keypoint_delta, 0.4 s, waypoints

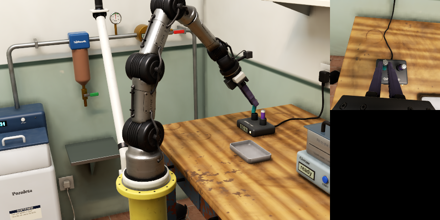R 292 463 1428, 55 82 17, 30 0 -95, 13. Camera 559, -1 32 95, 100 4 0

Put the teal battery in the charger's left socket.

R503508501506497488499498512
